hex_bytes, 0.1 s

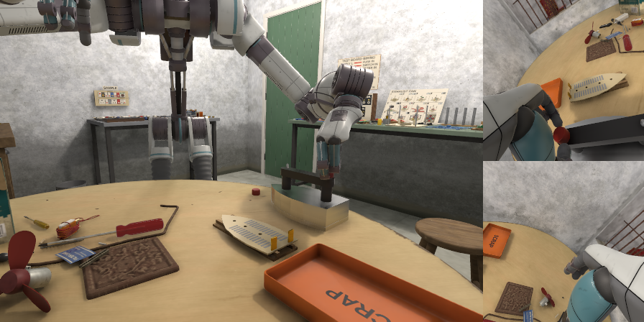R -310 -131 563, 0 100 0, 25 0 -97, 119, tips 21 -14 152, 30 130 154, 6 130 155. L 211 178 650, 2 100 1, 47 -2 88, 18, tips 24 -31 133, 25 -85 136, 9 -54 92. Base. Camera 291, 0 21 98, 100 0 0

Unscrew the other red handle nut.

8008008008008008000008008008008008008008008008007FD7F97F98047FFA49D9D800800800800800800800800800800800800
